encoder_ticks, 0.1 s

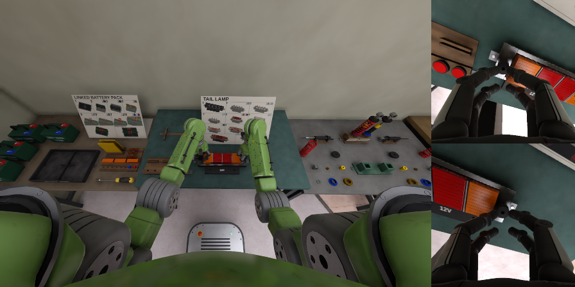R joints -4 -1 34 73 127 138 -161, 489 -174 72, -5 -2 -100, 38 -93 0, 17, tips 18 -16 147, 18 17 147, -18 17 147, -18 -17 146. L joints -14 -12 77 24 38 -111 161, 492 83 72, -5 -2 -100, 35 -94 0, 10, tips 18 13 146, 18 -13 146, -18 -13 146, -18 13 146. Torso joints 834. Base. Head 0 57. Camera 104 -1 818, 54 0 -84, 0 -100 0
2004,2033,2430,2877,3488,3620,216,17,18,-16,147,18,17,147,-18,17,147,-18,-17,146,1883,1909,2920,2326,2483,779,3885,10,18,13,146,18,-13,146,-18,-13,146,-18,13,146,834,0,0,2048,2047,2696

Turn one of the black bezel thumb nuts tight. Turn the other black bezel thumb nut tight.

2004,2035,2420,2877,3497,3606,224,11,18,-15,147,18,15,147,-18,15,147,-18,-15,146,1882,1911,2911,2327,2479,788,3879,10,18,13,146,18,-14,146,-18,-13,146,-18,13,146,834,0,0,2048,2048,2694
